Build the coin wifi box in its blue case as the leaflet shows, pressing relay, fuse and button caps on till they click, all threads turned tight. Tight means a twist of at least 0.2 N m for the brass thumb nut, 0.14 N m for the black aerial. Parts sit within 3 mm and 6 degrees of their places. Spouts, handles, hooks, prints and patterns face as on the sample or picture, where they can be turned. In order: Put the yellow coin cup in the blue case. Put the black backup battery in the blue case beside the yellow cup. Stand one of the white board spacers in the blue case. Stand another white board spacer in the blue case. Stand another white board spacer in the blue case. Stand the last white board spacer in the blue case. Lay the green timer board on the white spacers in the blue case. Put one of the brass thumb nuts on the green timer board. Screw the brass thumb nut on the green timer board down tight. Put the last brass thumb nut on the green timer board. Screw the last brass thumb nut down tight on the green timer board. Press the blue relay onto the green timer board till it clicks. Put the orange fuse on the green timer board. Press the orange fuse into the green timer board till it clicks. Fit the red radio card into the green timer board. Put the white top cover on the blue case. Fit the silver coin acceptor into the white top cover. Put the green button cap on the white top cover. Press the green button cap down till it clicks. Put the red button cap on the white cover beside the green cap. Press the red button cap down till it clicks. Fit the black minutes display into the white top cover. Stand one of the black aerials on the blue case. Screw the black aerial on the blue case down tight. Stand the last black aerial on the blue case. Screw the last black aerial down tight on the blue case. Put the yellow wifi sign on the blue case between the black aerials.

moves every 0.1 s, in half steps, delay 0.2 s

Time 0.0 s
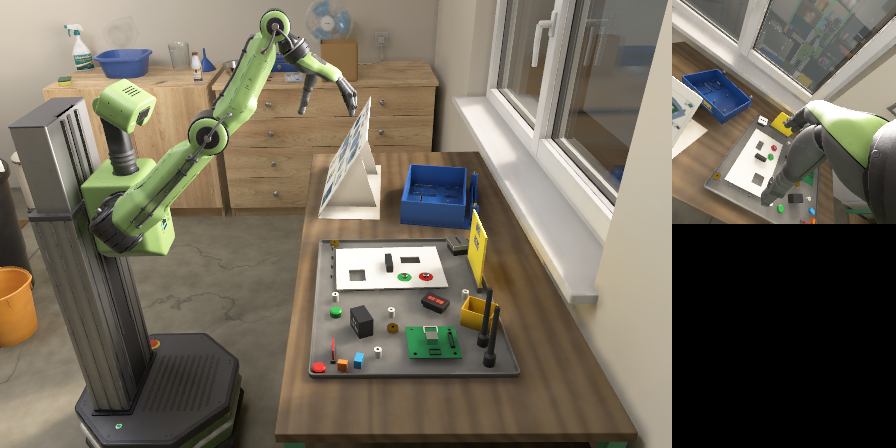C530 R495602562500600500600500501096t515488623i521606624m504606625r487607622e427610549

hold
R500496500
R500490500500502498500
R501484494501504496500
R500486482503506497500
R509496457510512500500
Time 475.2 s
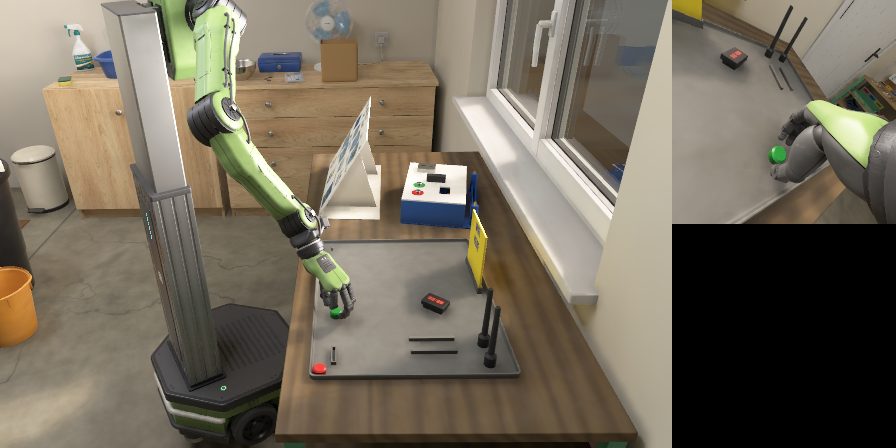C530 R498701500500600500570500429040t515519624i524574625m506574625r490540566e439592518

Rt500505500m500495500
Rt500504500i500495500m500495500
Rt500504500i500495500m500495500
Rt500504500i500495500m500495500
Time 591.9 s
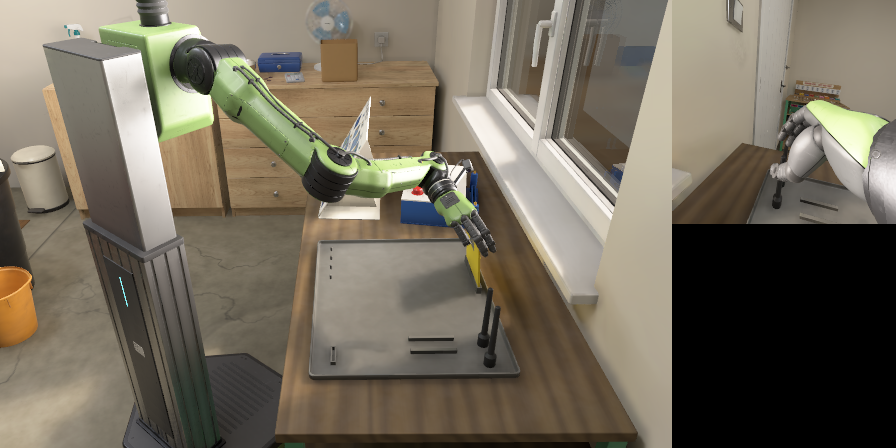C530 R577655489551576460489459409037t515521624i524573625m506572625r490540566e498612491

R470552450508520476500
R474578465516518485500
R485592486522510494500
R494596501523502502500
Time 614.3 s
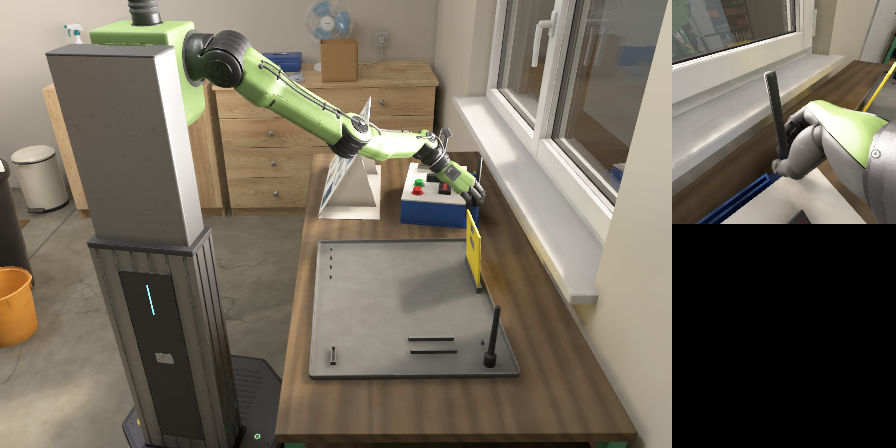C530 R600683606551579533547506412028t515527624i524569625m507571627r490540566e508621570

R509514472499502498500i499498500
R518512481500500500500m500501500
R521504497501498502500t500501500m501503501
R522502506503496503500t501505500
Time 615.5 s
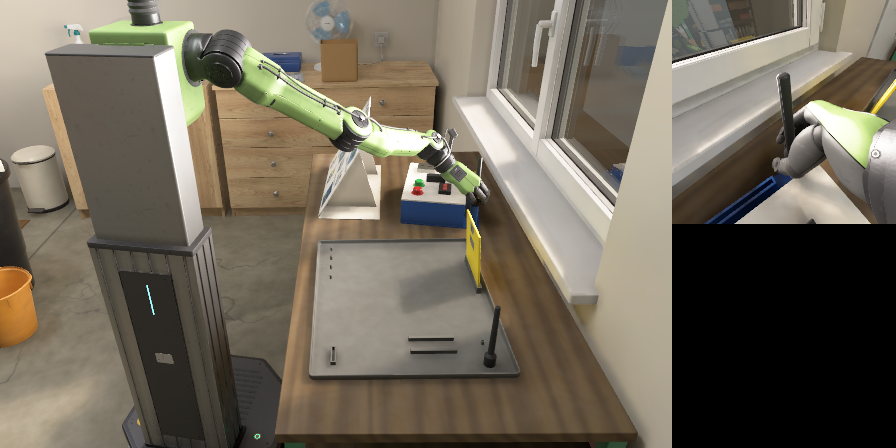C530 R603684608549580536549509413023t516530624i524567625m507569626r490540566e509619575

R479498492497504497500m499494498
R480498489497506497500m499493498
R484500488m499492498
R496508480499504498500i499499500m499494499
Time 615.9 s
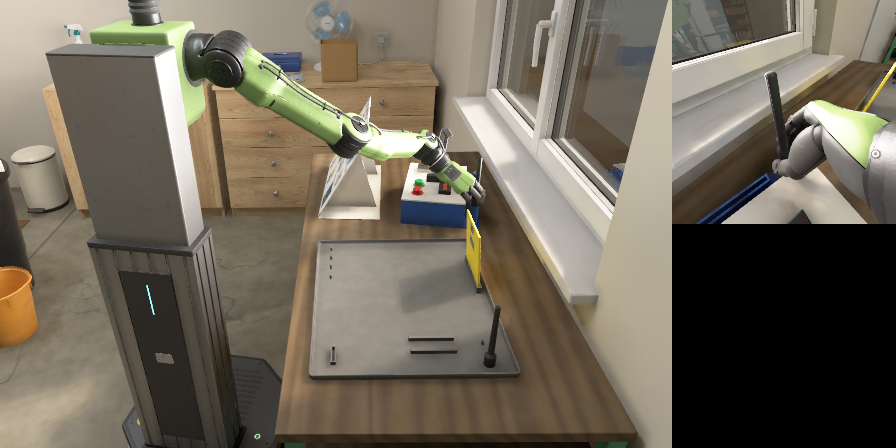C530 R600683606551579533547506412028t515527624i524568626m507571626r490540566e508621570

R509514472499502498500
R518512481500500500500m500501501
R520504496501496502500m501503501
R522502506503496503500t502504500
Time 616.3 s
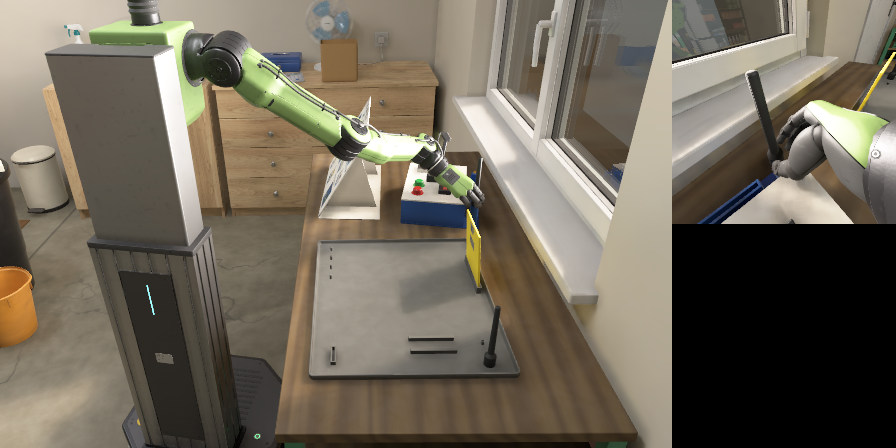C530 R600685602553579531545505411027t514524624i524567626m506564625r490540566e508622567

R525502507503496503500t503506500
R520500506503496503500t503507500
R513494510503496501500t503508500
R498490521501496502500t502507500
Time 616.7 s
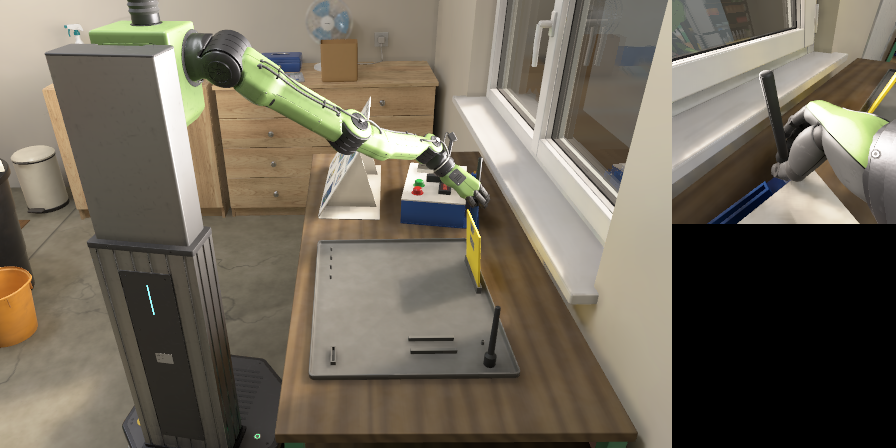C530 R604685604550579535548508413029t514523625i524567626m507567626r490540566e508620572

R486488528t501506499
R480492520500502500500t500500499
R482496504497504499500t499497500
R482498495497504499500t499496500m499496498
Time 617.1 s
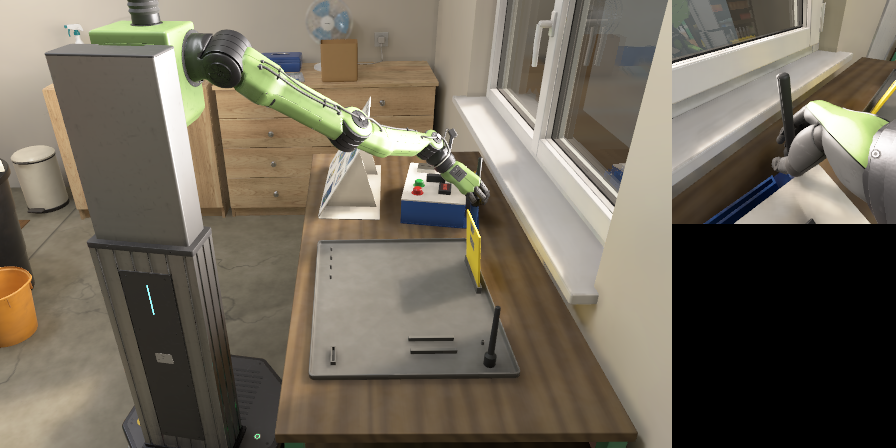C530 R603684608549580536549509414023t516530624i524567626m507569626r490540566e509619575

R479498492497506497500
R478498490m499493497
R484500488498504496500m499492497
R497506477
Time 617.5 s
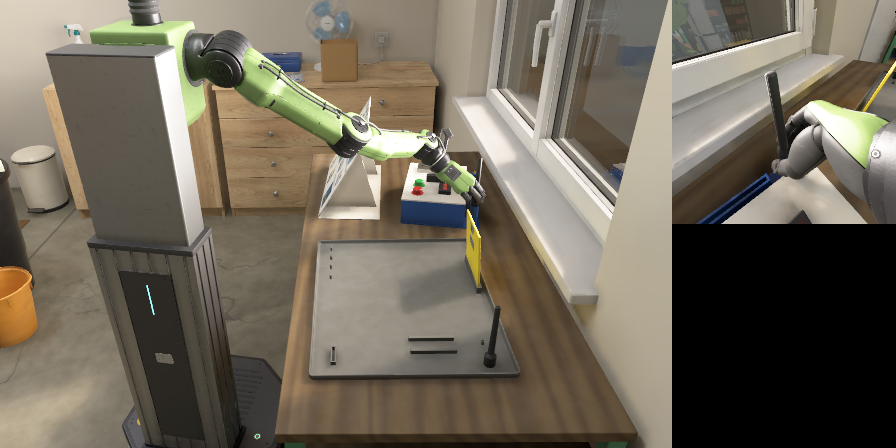C530 R600683606551579533546506412028t515527624i524569626m506571626r490540566e508621570

R509514472499502498500i500497499
R518512481501500502500i500499499m500502501
R519504498502498504500
R521502504502496504500t501505500i500501500
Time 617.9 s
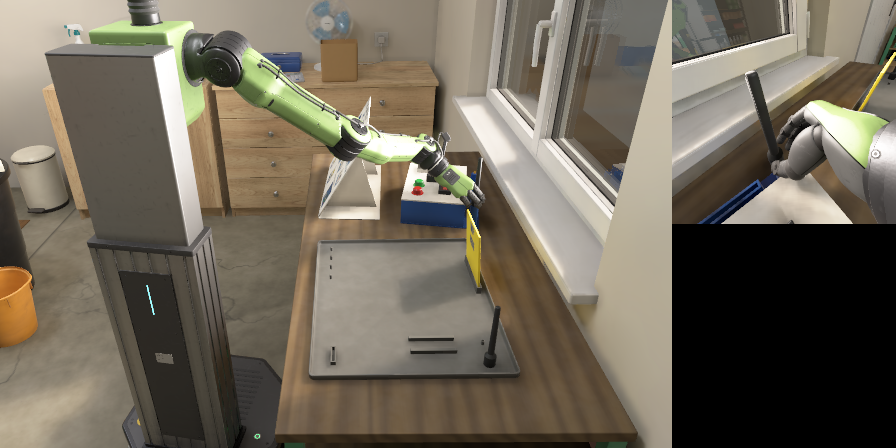C530 R600685602553579532545505411027t515523625i524567625m506564624r490540566e508622567

R522502506502496504500t502506500
R520498506503496503500t502508499
R513494510503496501500t502509499
R500490520503496501500
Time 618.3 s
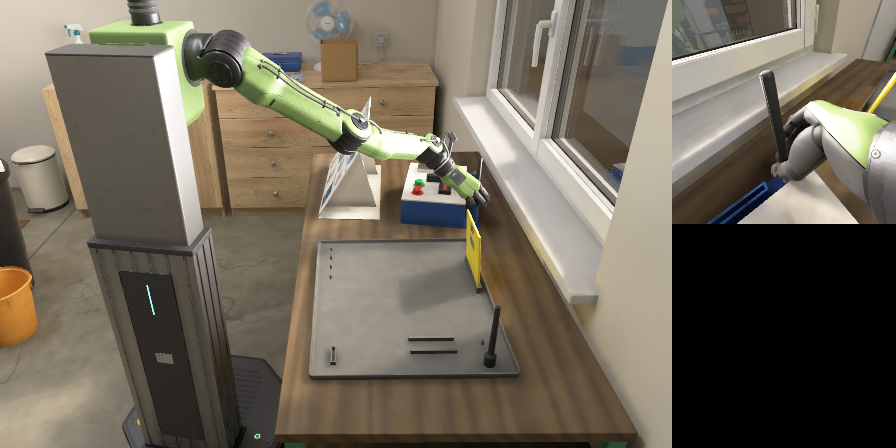C530 R604685604550580534548508412029t514523625i524567625m506567625r490540566e508620572

R486488528
R480492520500502500500t500501500
R480498504497504499500t500498500
R481498496497504499500t499497500
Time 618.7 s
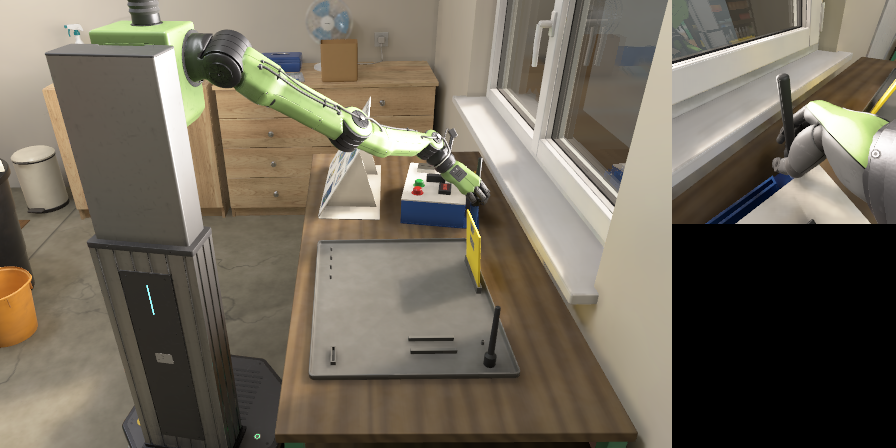C530 R603683608549579536549509413023t516530624i524567625m506569626r490540566e509619575

R481500491497504497500t500495500i500502500m500497498
R491504489t500496500m500495498
R501508488500500500500
R507508490m500496499
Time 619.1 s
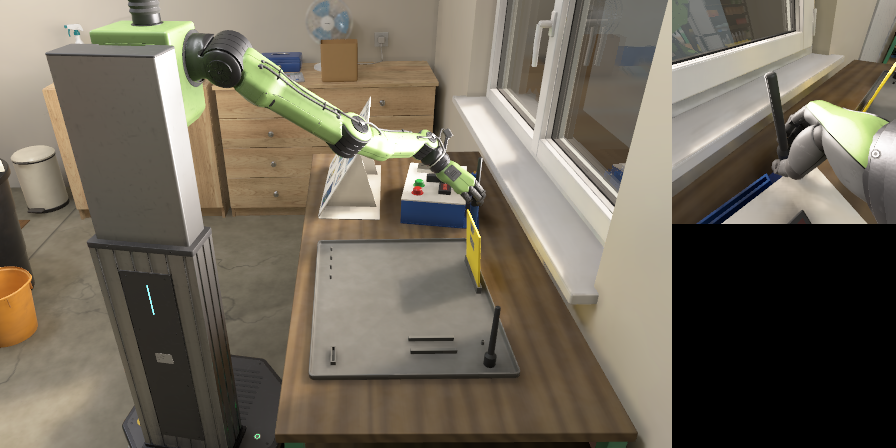C530 R600683606551579533547507412029t515526624i524569625m506572626r490540566e508621570

Rm499500500
Rm500501500
hold
hold
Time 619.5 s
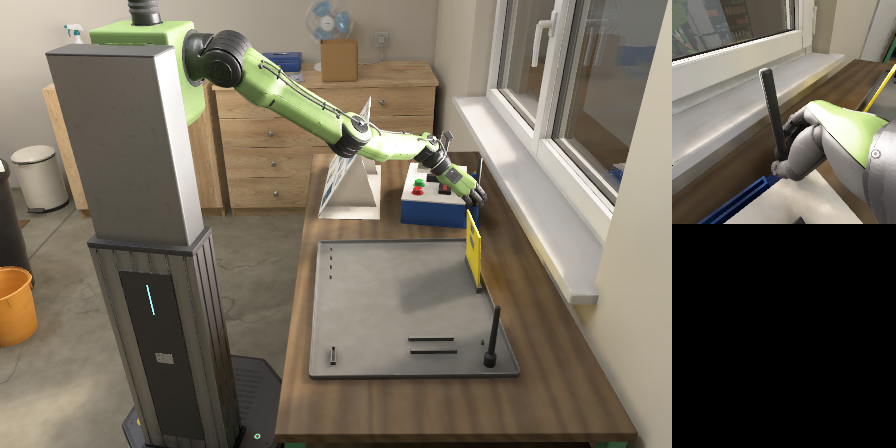C530 R601685605551579533547507412029t515524624i524569625m506568625r490540566e508621570

hold
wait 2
R489494500499502498500t500502500
R480490500497504497500t500506499i500498500m500498500r500500498
R490498487t500501500i499500500m500500501r500500501
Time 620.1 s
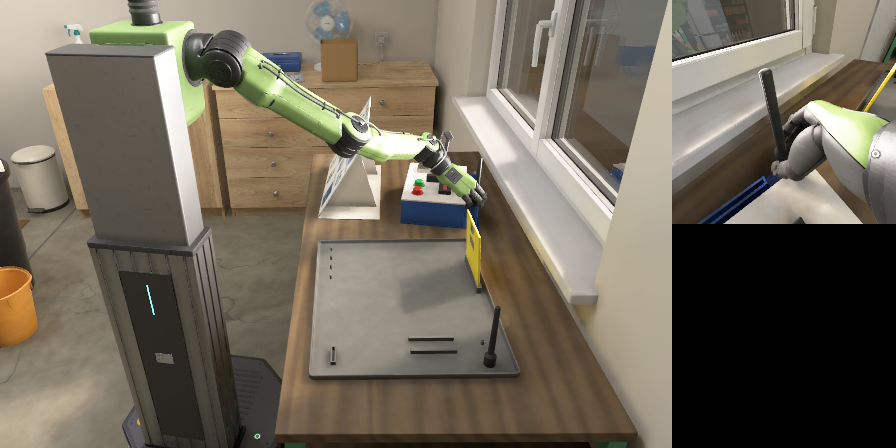C530 R601685605551579533547507412029t515524624i524569625m506569625r490540566e508621570

R507510475499502498500t500504499i500498500m500498500r500500499
R517512484501500502500t500505499i500497499m500497499r500500497
R521506497502498504500i500497500r500500497
R523504503503496503500r500500497
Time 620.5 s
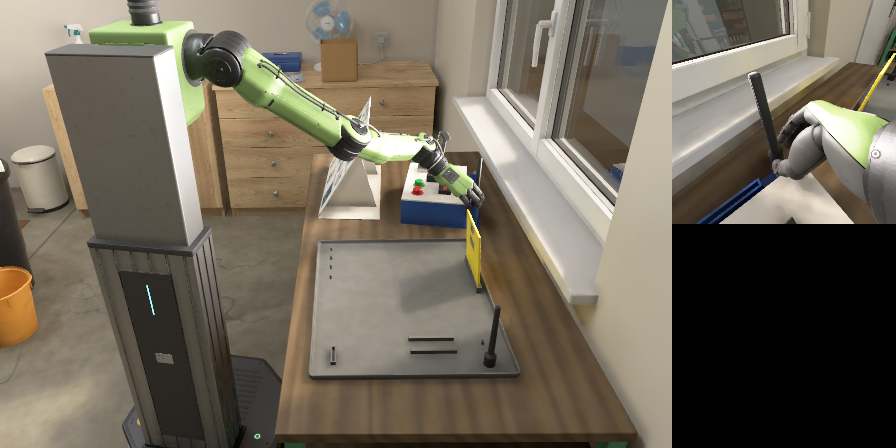C530 R599684602553579531545505411028t515525624i523568625m506568625r490540566e508622567

R525504502503496503500r500500497
R521502502502496504500
R513496505501496502500r500500497
R499490518503496501500t500501500i500502500m500503501r500500506
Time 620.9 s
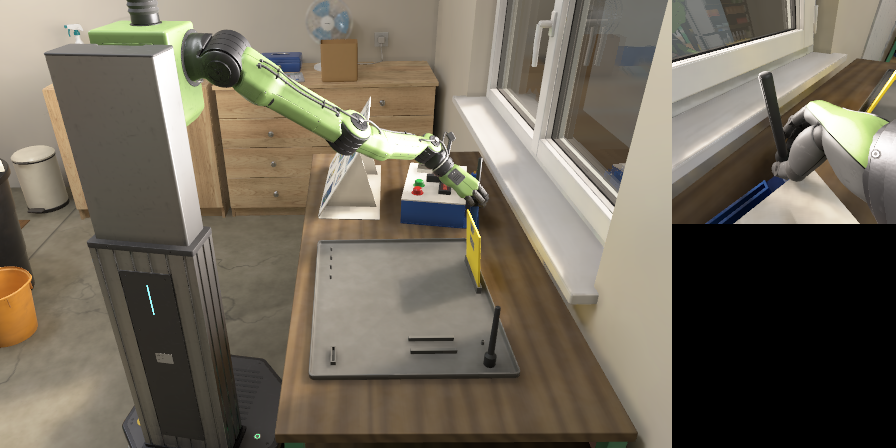C530 R603685604550579535548508413026t514524624i523566625m506565624r490540561e508620573

R488488527r500499506
R480492520500502500500t500498501m500502501r500500506
R480496504497504499500
R481498496497504499500
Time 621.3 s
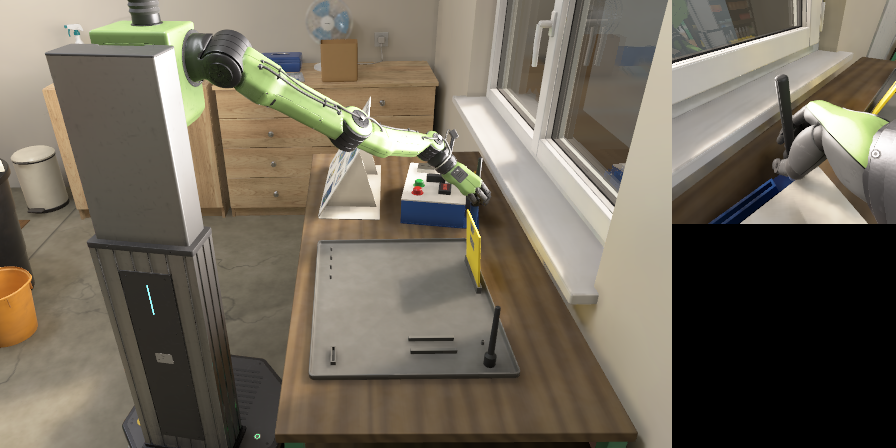C530 R604684607549579537550509414024t515527624i523567625m506567625r490540564e509619575

R480498494497504497500m499495498
R479498492497504497500m499493498
R484500488497504497500m499492498
R495508478i500498500m499493498
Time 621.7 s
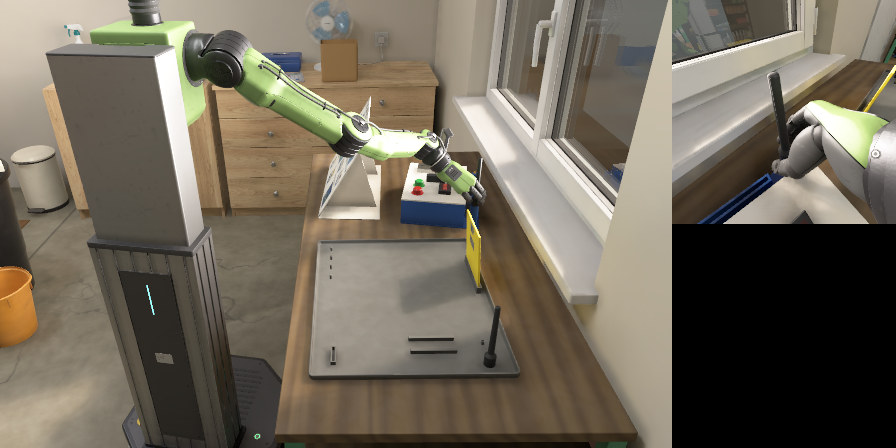C530 R600683607551579534547507412029t515526625i523568625m507572627r490540566e508621570

R509514472499502498500m500496499
R520512480501500502500m500501500
R521504497503498503500m501503501
R522502506503496503500
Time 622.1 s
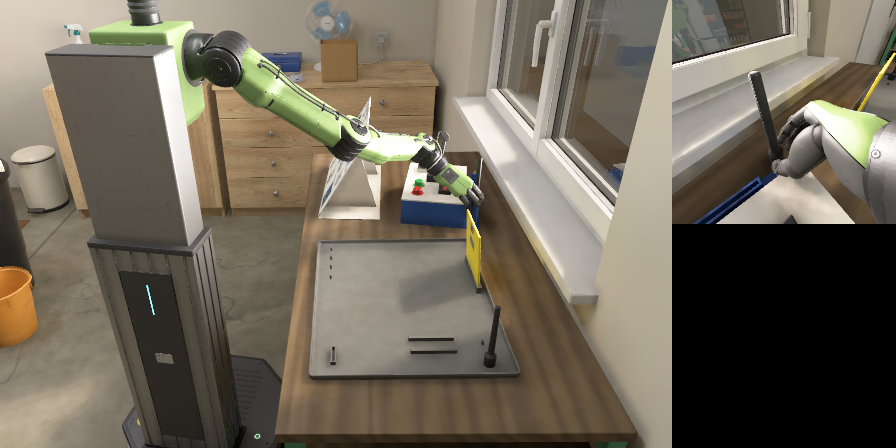C530 R599685603553579531546505411025t515525625i524567625m506564624r490540566e508622567

R522502506503496503500t502506499i500501500
R520498506503496503500t503508499
R513494510503496501500
R498490521501496502500t502507499
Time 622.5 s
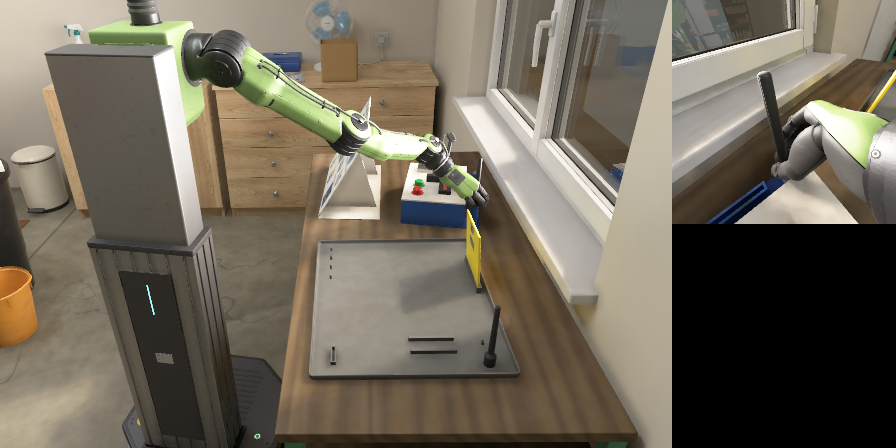C530 R603685604550579535548508413030t513521625i524567625m507567625r490540566e508620572

R486488528
R481492521500502500500t500501500
R482496504497504499500t499497500
R481498496497504497500m499497499
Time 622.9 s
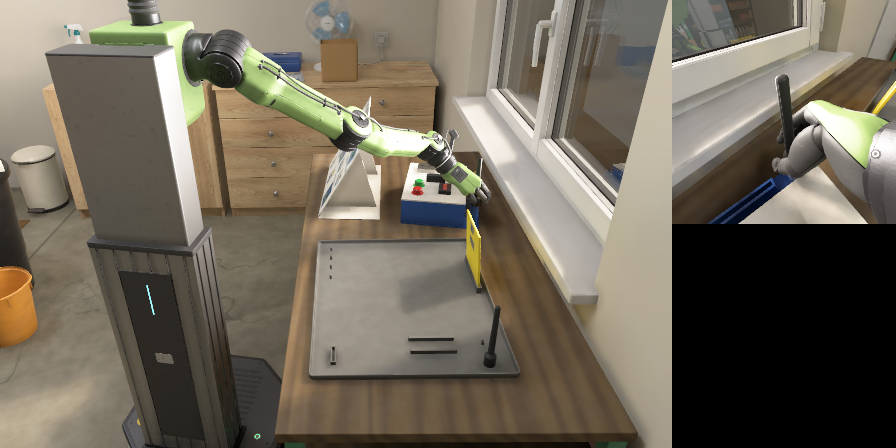C530 R604684607549579536550509414023t516530624i524568625m507567625r490540566e509619575

R479498492497506497500m499494498
R478498490497506497500
R484500488497504497500m499492497
R497508477i500499500m499493497
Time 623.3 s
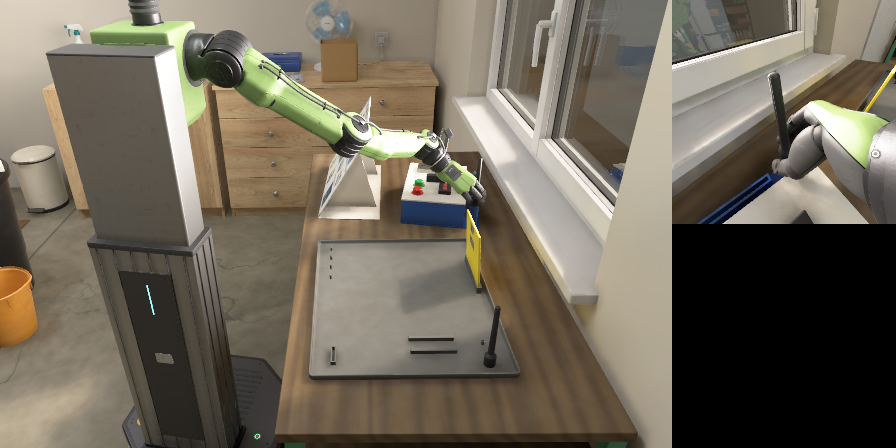C530 R600683607551579533547507412028t515527624i524568625m507572627r490540566e508621570

R509514472499502498500i500498500m500497499
R518512481501500502500i500499500m500502501
R521504497503498503500t500501500
R522502506503496503500t501504500
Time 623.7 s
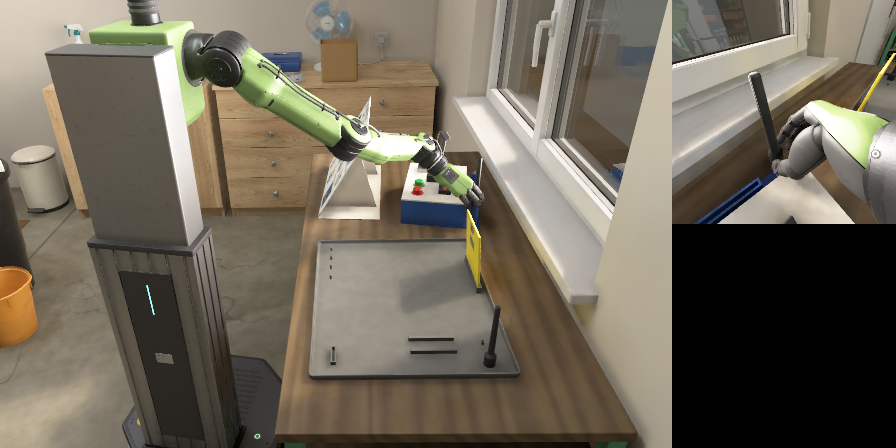C530 R599685603553579531545505411025t515525624i524567625m506564624r490540566e508622567

R522502506503496503500t502506500
R520500506503496503500t502507499
R515496509503496501500t502508499
R500490520501496502500
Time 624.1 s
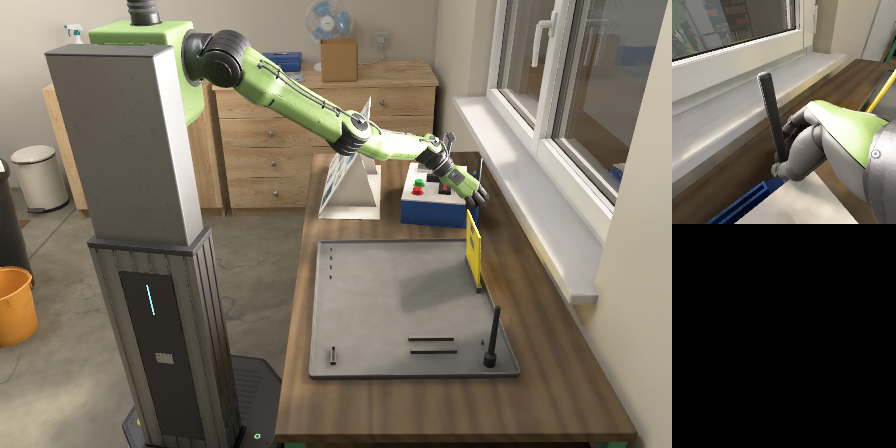C530 R603685604551579534548508412030t514522625i524567625m506567625r490540566e508620572

R486488528t501506499
R479492522500502500500t500501500
R480496504497504499500t500498500
R481498496497504497500t499497501
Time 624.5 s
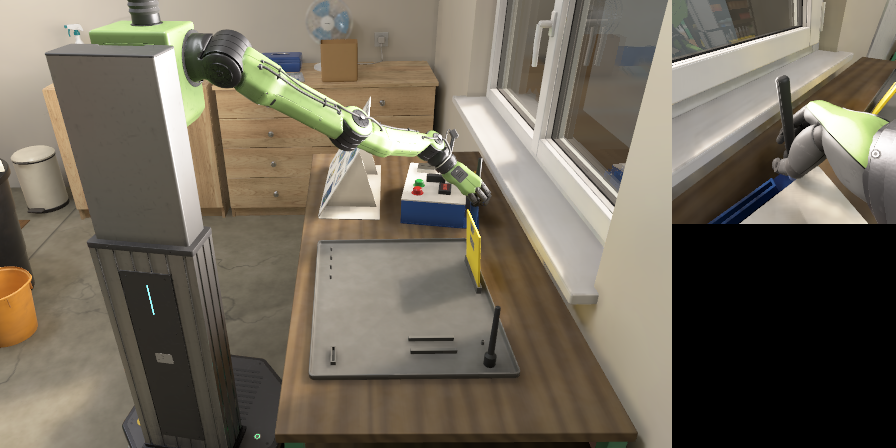C530 R604684607549579536550509414022t516529624i524567625m506567625r490540566e509619575

R479498492497504497500m500494498
R480498489497506497500t500498500m500492498
R484500488t500499500m500492498
R496508480499502498500m500493498
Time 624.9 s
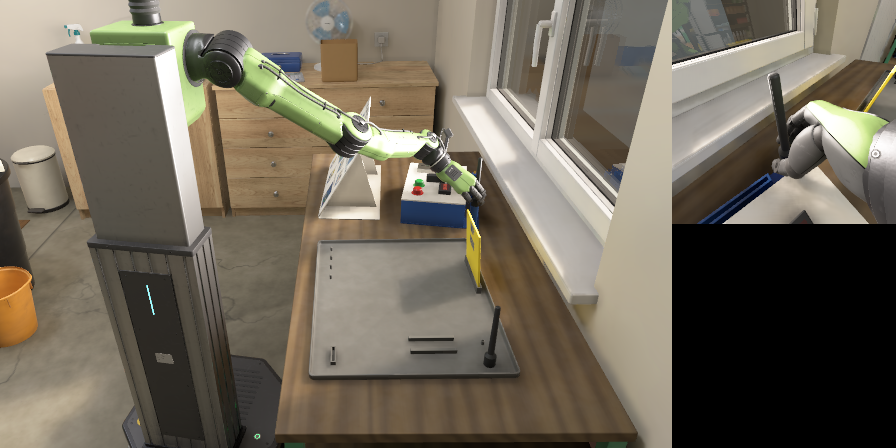C530 R600683607551579533547507412028t515527625i524567625m507573627r490540566e508621570

R509514472499502498500
R517512479500500500500m500501500
R521504497502498504500m500503501
R522502506502496504500t501505499
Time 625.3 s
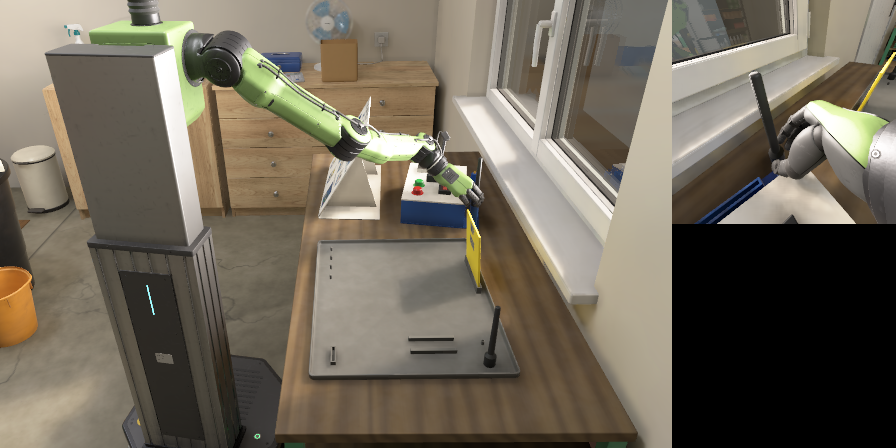C530 R599685603553579531545505411025t515525625i524567625m507564624r490540566e508622567

R523502507503496503500
R520500506503496503500t502508499
R515494509503496501500t502508499
R498490521503496501500
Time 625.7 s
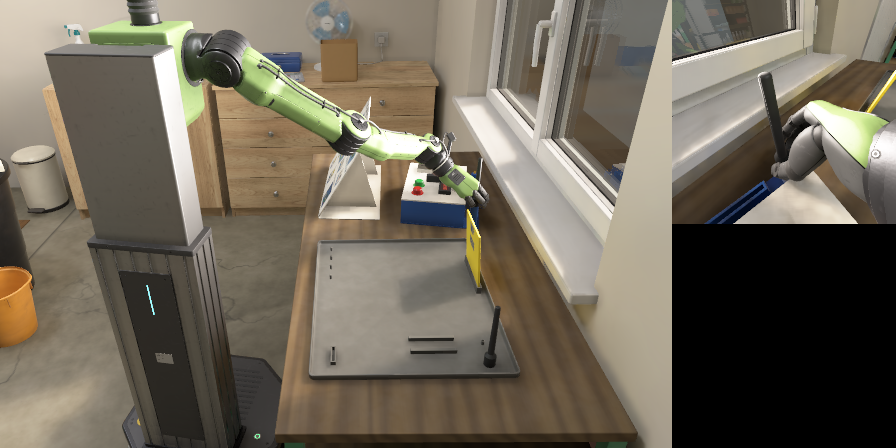C530 R603685604550579534548508412030t514522625i524567625m507567625r490540566e508620572

R486488528
R480492520500502500500t501500500
R480496504497504499500t500497500
R481498496497504497500m499497499
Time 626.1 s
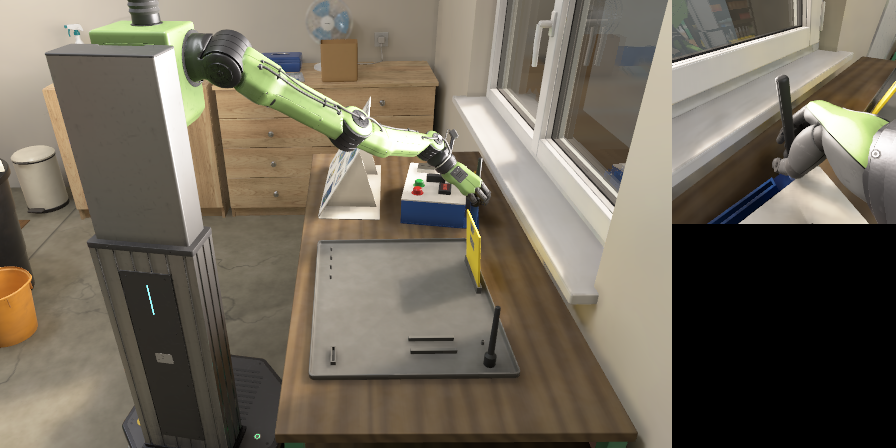C530 R604684607549579537550510414023t515529624i524567625m507567625r490540566e509619575

R481498491497504497500t499496500i500502500m499496498
R491504489
R503508488m499495497
R507510490m499496498
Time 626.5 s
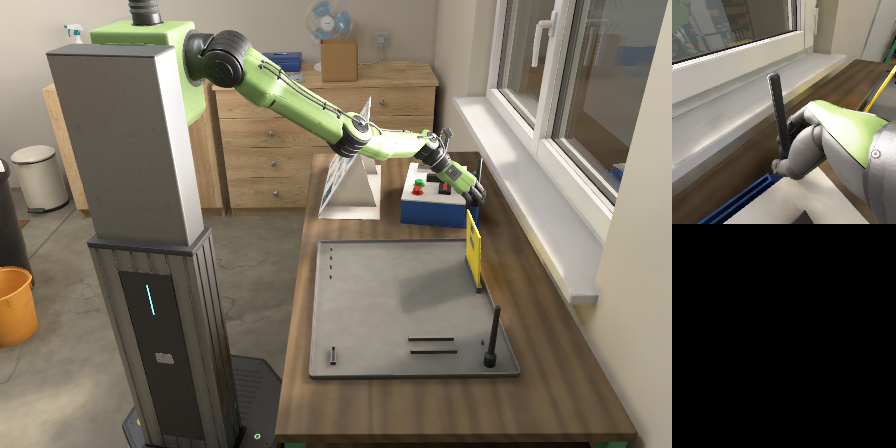C530 R600683607551579534547507412028t515526624i524568625m507572627r490540566e508621570

Rm500499500
Rm500501501
hold
Rm500501501
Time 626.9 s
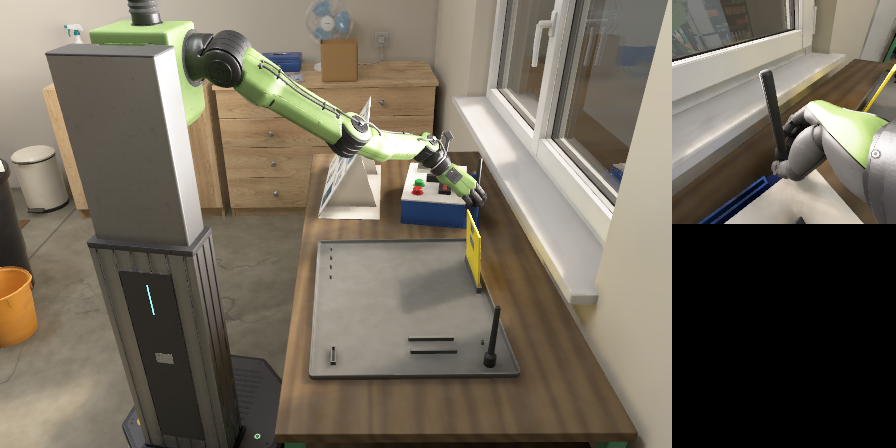C530 R601685605551579534547507412028t515525624i524569625m506567624r490540566e508621570

hold
hold
hold
hold
hold
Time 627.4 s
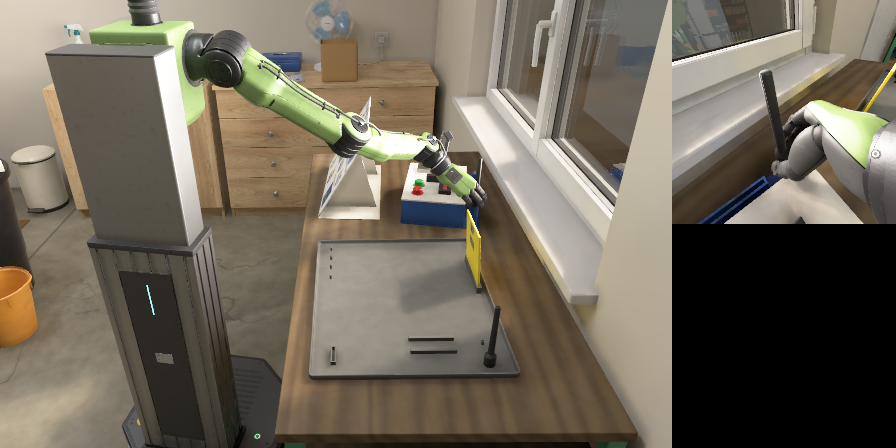C530 R601685605551579534547507412029t515525624i524569625m506569626r490540566e508621570

R487492501497502499500t500501500i500499500m500498499
R478488501497504497500t500505499i499497499m500496498r500500498
R490498487t500501500i500499500m500499500r500500499
R507510475499502498500t500504500i500497500m500498500r500500499
R516510482501500502500t500504500i500497500m500498500r500500497
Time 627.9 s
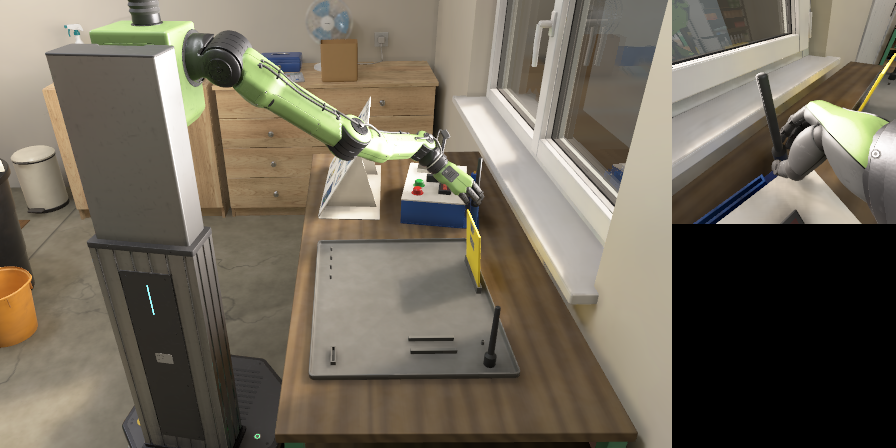C530 R599683605553579531546505411025t515527624i523568625m506566624r490540565e508622568

R519504498502498504500
R523504503502496504500t502502500i500501500m500502500r500500502
R526506504503496503500t504503500
R524502505503496503500t505504500r500500503
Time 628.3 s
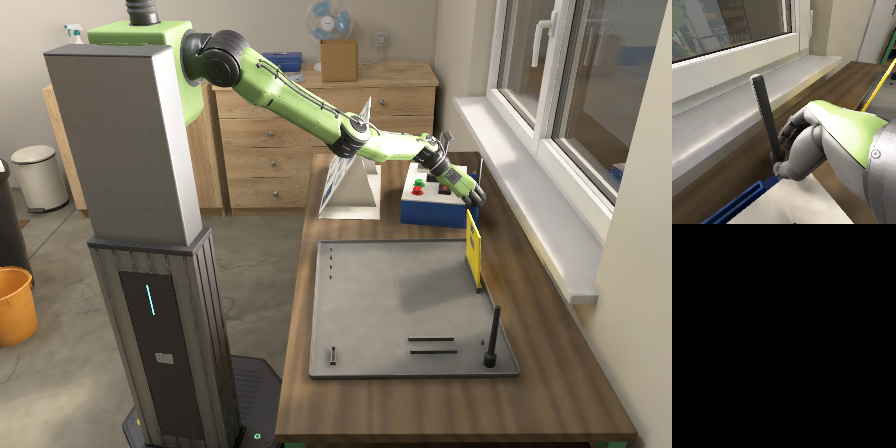C530 R601684603552579533547506412026t511524624i523565625m506565625r490540563e508621569

R515494509503496501500t504507499
R498488521503496501500
R485486531
R479492522500502500500t499500500
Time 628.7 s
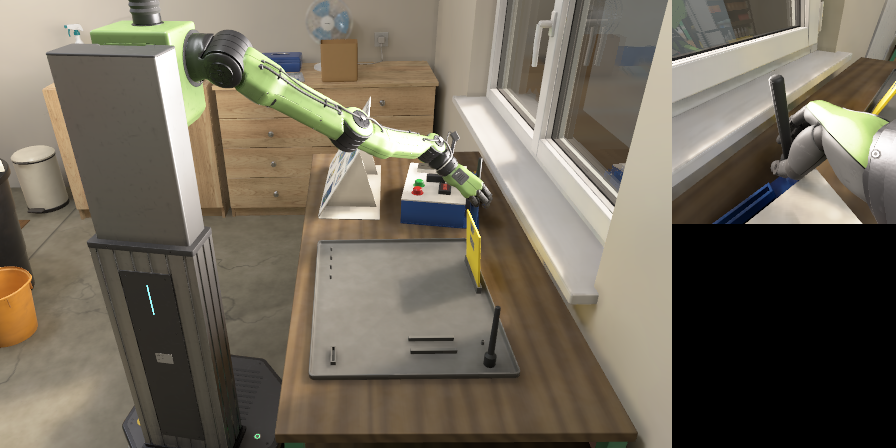C530 R605685605549579536549509413026t516526624i524567625m506568625r490540566e509619574

R481498502497504499500t499498500
R482500493497504499500m500495499
R479498492497504497500
R478496490497506497500m500493498
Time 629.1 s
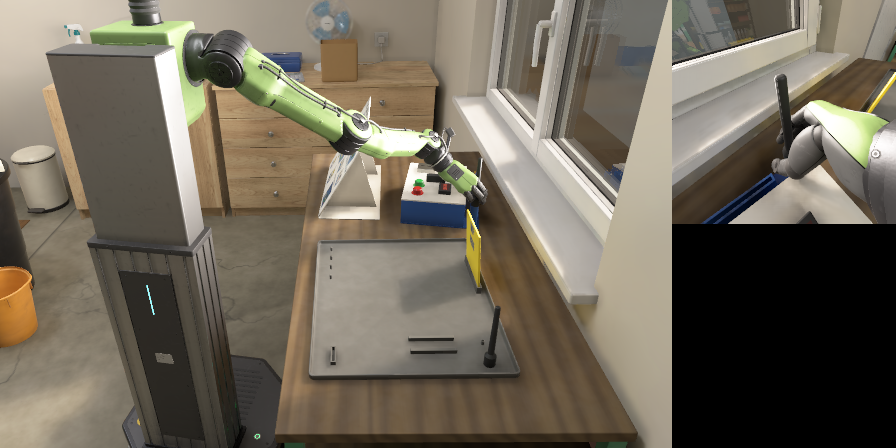C530 R602683607550579535548508413027t516527624i524567625m507572626r490540566e508620573

R484500488m500491498
R497508477497504499500
R509514472499502498500m499495499
R518512481500500500500m500501500
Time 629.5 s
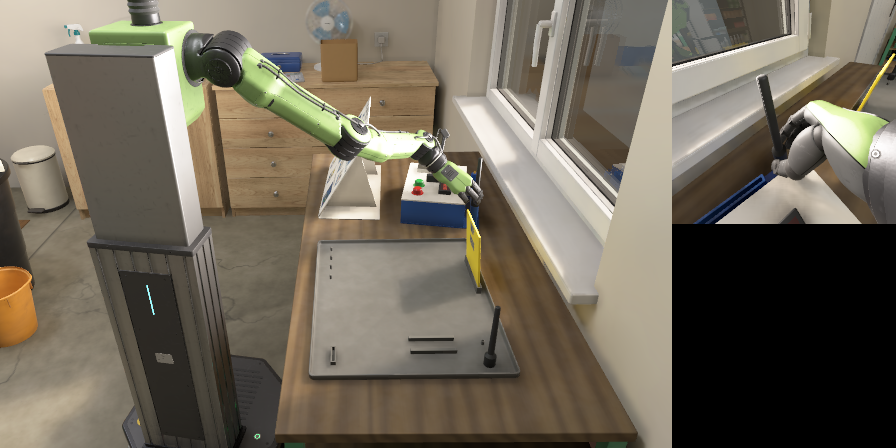C530 R598683605552579531546505411025t516526624i524567625m507566625r490540566e508622568

R521504497502498504500m500503500
R522502506503496503500t501504500m500504501
R523502507503494503500t502506500
R520500506503494503500t503508500
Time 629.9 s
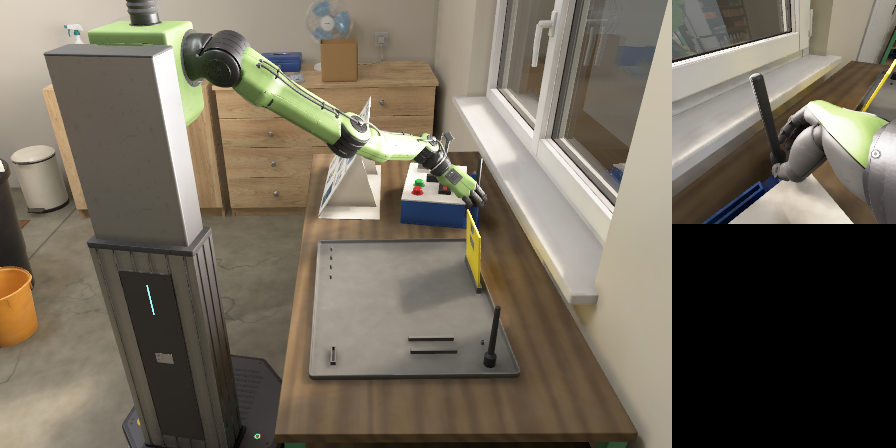C530 R601685603551579532546506412030t513521624i524567625m506566625r490540566e508621569

R513494510
R498490521503498501500t502507499
R487488530t502506499
R480492520500500500500t500501500
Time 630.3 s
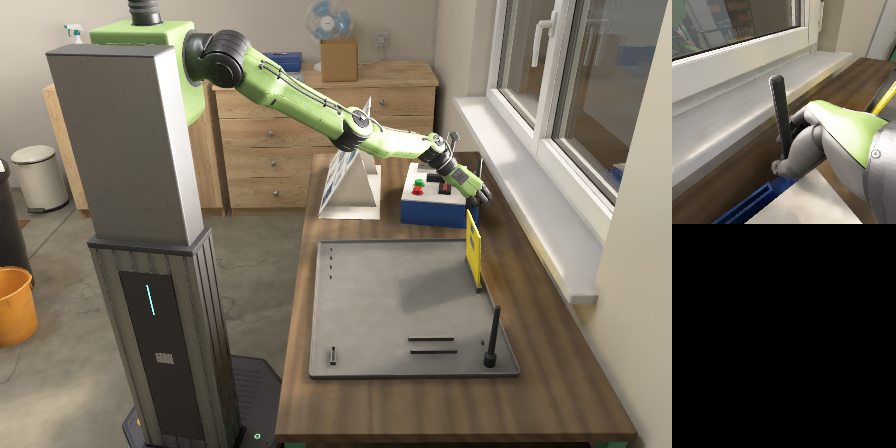C530 R605685605549579536549509413025t515527625i524567625m506567625r490540566e509619574

R481496502497504499500t499497500
R481498496497504499500
R479498492497504497500t499497500m500494498
R478498490497504497500m499492497
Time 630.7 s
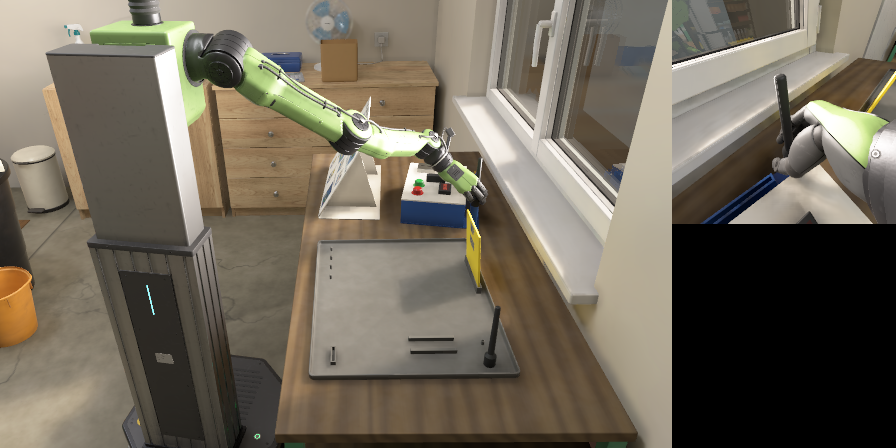C530 R602683607550579535548508413026t516528624i524567625m507573627r490540566e508620573

R483500486497506497500m499491497
R497508477m499492497
R510514474m500497499
R519512483m500502501
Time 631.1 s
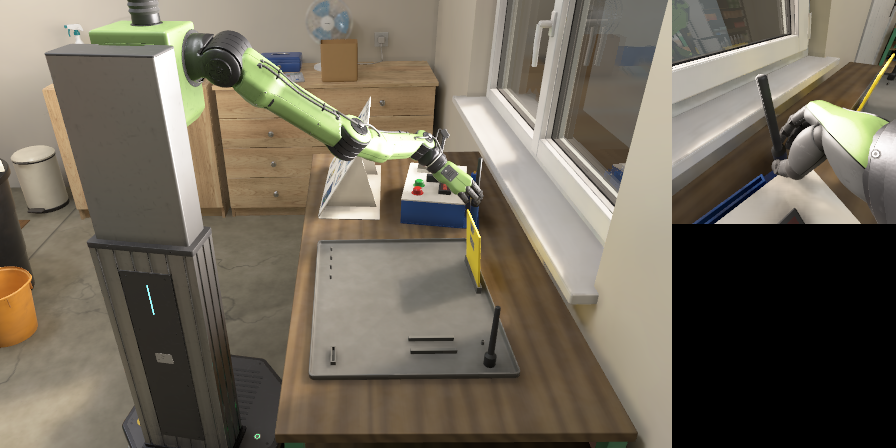C530 R598683605553579531545505411025t515526624i524568625m506565624r490540566e508622568

R521504497503498501500m500504502
R522502506503496503500t502504500
R523502507503494503500t504506500
R520498506t504507500
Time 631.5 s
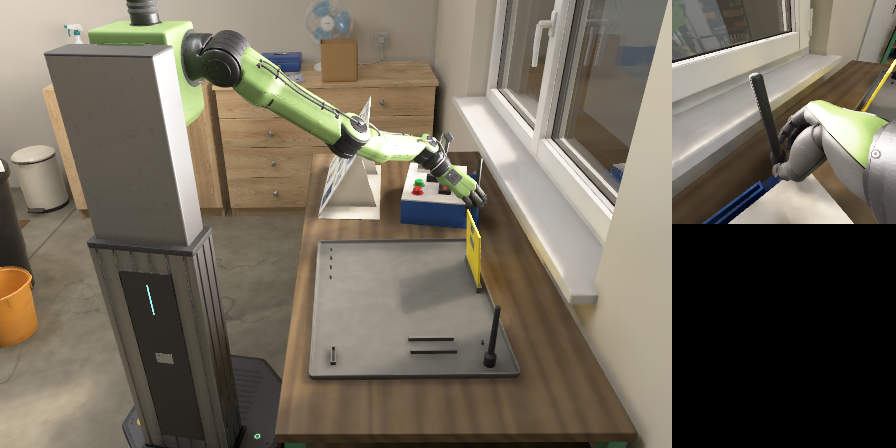C530 R601685603552579533546506412030t512521625i524567625m506567625r490540566e508621569

R513494510503496501500t503508499
R498488521
R487488530501498502500t502505499
R481492521498502501500t499500500
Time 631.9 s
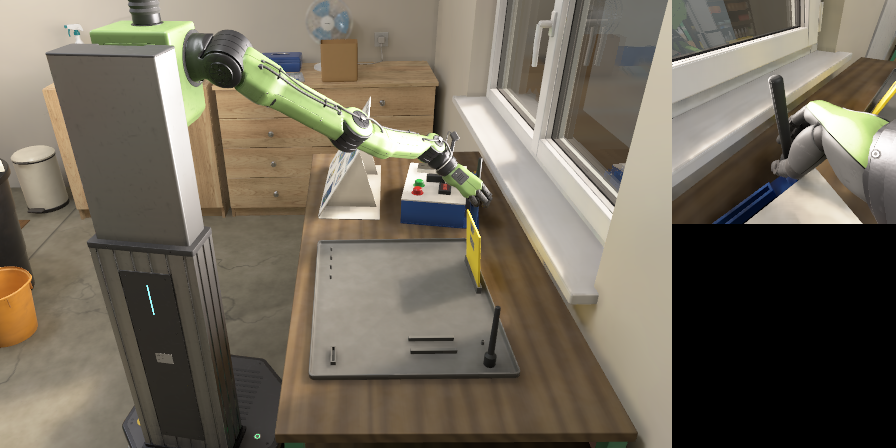C530 R605685605549579536549509413025t516527625i524567625m506567626r490540566e509619574

R482496504497504499500t499498500
R481500496497504497500t499497500m500496498
R481500491497504497500t499496500i500502500m500496497
R491504489m500495497
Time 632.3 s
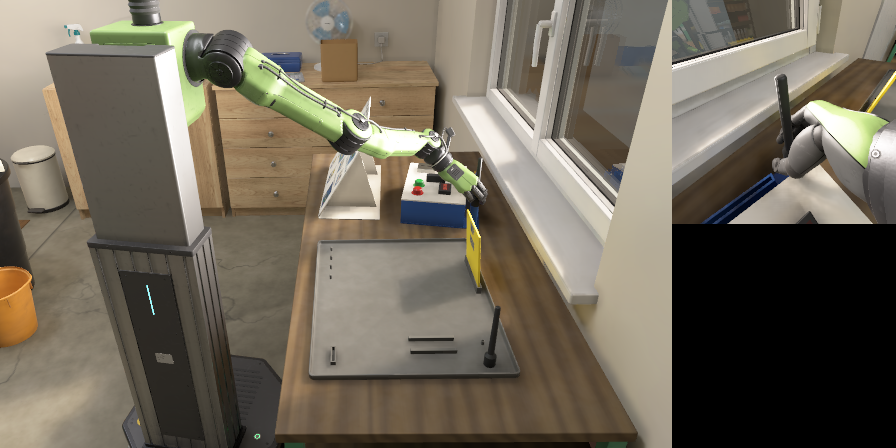C530 R602683607550579535548508413027t516528624i524567625m506573627r490540566e508620573

R503508488m500494498
R507508490
Rm500499500
Rm500502501
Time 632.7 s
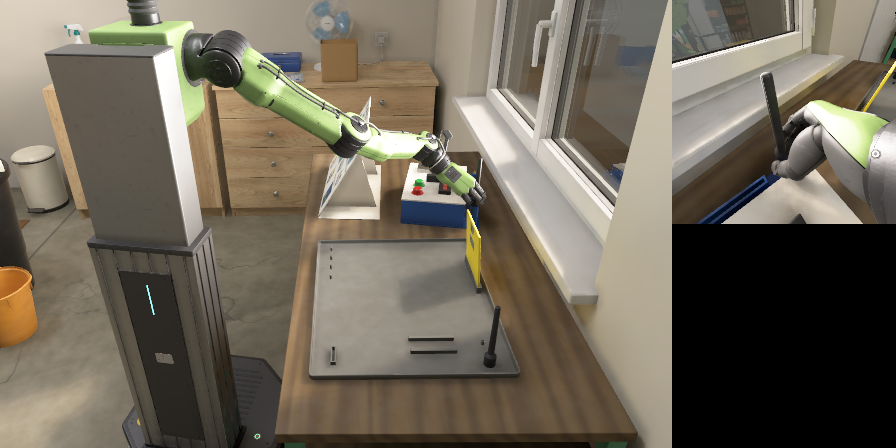C530 R601684605551579533547507412028t515525624i524569625m506568624r490540566e508621570

hold
R500500500500500500500
hold
hold
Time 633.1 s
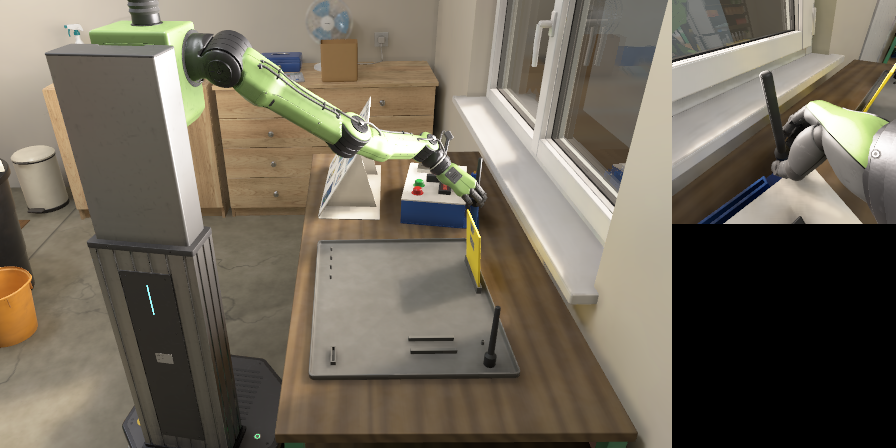C530 R601684605551579533547507412029t515525624i524569625m506569625r490540566e508621570

hold
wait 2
R500500500494492501500t500499500i500501500m500501500
R503500501487482501500
R502500499486472498500
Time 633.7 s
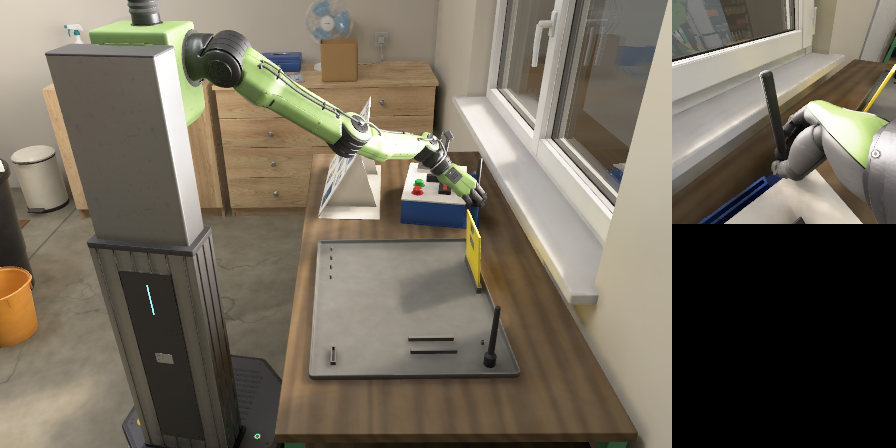C530 R601685605551579533547507412029t515525624i524569625m506569625r490540566e508621570

R502500499490468491500
R500502496493464490500
R501502497497464488500
R501502497500464489500
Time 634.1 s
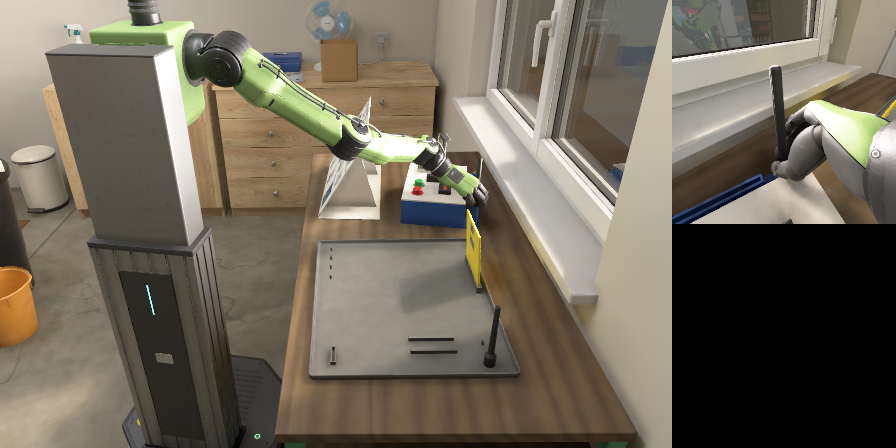C530 R601685605546581535562498421031t515524624i524570625m506570625r490540566e508622565

R499502498500462491500
R501502497501462493500
R501504497502464495500t500504500i500496500m500496500
R503502497502466495500i500495500m500495500
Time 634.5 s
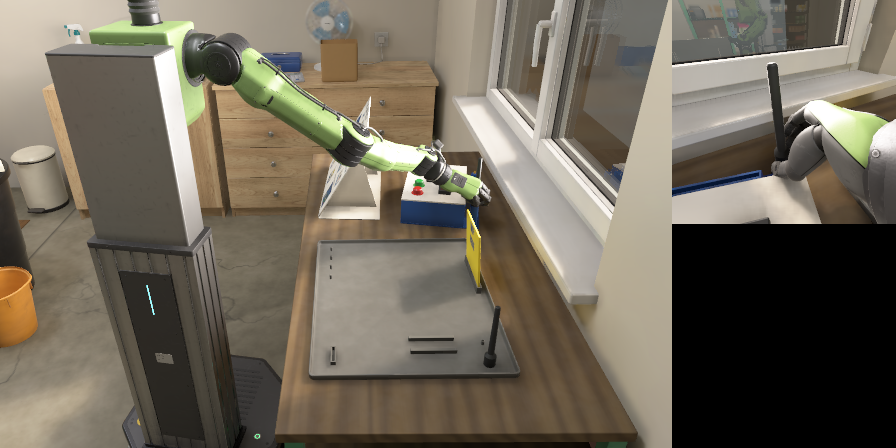C530 R601685605542579546580492441031t515524624i524570625m506570625r490540566e509621554

R503502497500468496500t499503500i500495500m500495500
R501500497501480497500t499498500i500495500m500495500
Ri500495500m500495500
Ri500495500m500495500
